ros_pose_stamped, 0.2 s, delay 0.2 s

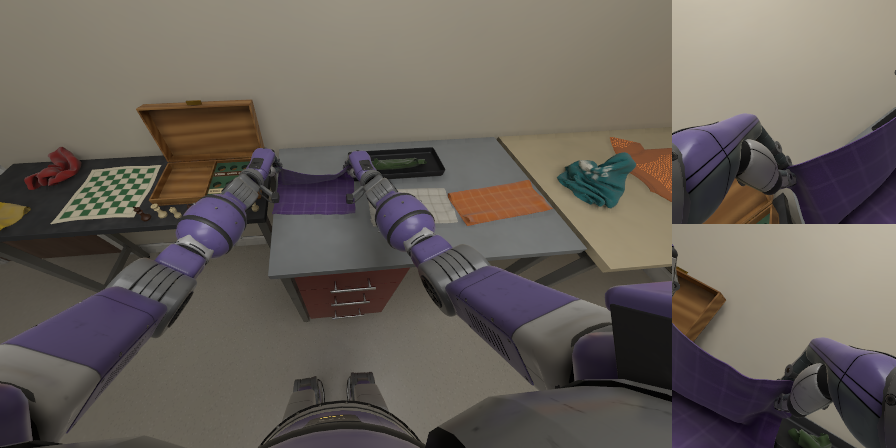R 665 -99 907, 63 21 -74, 75 8 66, 0, tips 14 41 125, 25 48 125, 7 49 126, -10 43 56. L 671 137 928, 63 -17 -76, -74 17 -66, 0, tips 18 -39 125, 22 -49 125, 6 -42 122, -11 -43 56. Base. Head -5 55. Camera 73 -6 1425, 57 -5 -82, -9 -100 0
right_pose: {position: {x: 0.6650, y: -0.0993, z: 0.9074}, orientation: {x: 0.604, y: 0.712, z: 0.306, w: 0.186}}
right_gripper: {position: 0.0000}
right_thumb: {thumb_x: 0.0141, thumb_y: 0.0405, thumb_z: 0.1246}
right_index: {index_x: 0.0250, index_y: 0.0476, index_z: 0.1249}
right_middle: {middle_x: 0.0070, middle_y: 0.0488, middle_z: 0.1262}
right_ring: {ring_x: -0.0098, ring_y: 0.0427, ring_z: 0.0561}
left_pose: {position: {x: 0.6710, y: 0.1369, z: 0.9279}, orientation: {x: -0.581, y: 0.735, z: -0.282, w: 0.207}}
left_gripper: {position: 0.0000}
left_thumb: {thumb_x: 0.0176, thumb_y: -0.0389, thumb_z: 0.1249}
left_index: {index_x: 0.0224, index_y: -0.0492, index_z: 0.1253}
left_middle: {middle_x: 0.0057, middle_y: -0.0420, middle_z: 0.1223}
left_ring: {ring_x: -0.0107, ring_y: -0.0427, ring_z: 0.0558}
base: {forward: 0.0000, left: 0.0000, turn_left: 0.000}
head: {pan: -0.086, tilt: 0.958}

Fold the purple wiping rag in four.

right_pose: {position: {x: 0.6416, y: -0.0975, z: 0.8884}, orientation: {x: 0.602, y: 0.702, z: 0.320, w: 0.205}}
right_thumb: {thumb_x: 0.0183, thumb_y: 0.0701, thumb_z: 0.1103}
right_index: {index_x: 0.0189, index_y: 0.0344, index_z: 0.1185}
right_middle: {middle_x: 0.0038, middle_y: 0.0326, middle_z: 0.1165}
right_ring: {ring_x: -0.0098, ring_y: 0.0428, ring_z: 0.0561}
left_pose: {position: {x: 0.6440, y: 0.1386, z: 0.9043}, orientation: {x: -0.569, y: 0.730, z: -0.299, w: 0.231}}
left_thumb: {thumb_x: 0.0181, thumb_y: -0.0695, thumb_z: 0.1103}
left_index: {index_x: 0.0192, index_y: -0.0339, index_z: 0.1186}
left_middle: {middle_x: 0.0043, middle_y: -0.0346, middle_z: 0.1177}
left_ring: {ring_x: -0.0108, ring_y: -0.0427, ring_z: 0.0557}
base: {forward: 0.0001, left: -0.0001, turn_left: 0.000}
